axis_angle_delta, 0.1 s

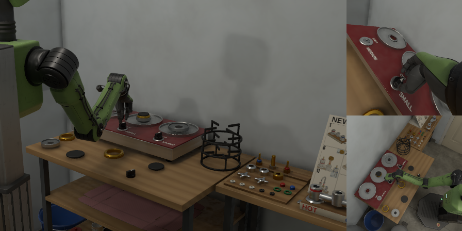R 643 -119 928, 0 0 -100, 99 11 0, 36, tips 15 22 124, 24 72 125, 6 73 125, -10 40 66. Base. Camera -1132 -932 1559, 91 29 -30, 31 -95 2

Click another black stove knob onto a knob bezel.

position: 0.0 0.0 0.0; rotation: -0.83 -0.23 -0.51 0.1; gripper: 3.8; thumb: 0.0 -0.1 0.0; index: 0.0 0.1 0.0; middle: 0.0 0.1 0.0; ring: 0.0 0.0 0.0
base: 0.0 0.0 0.0
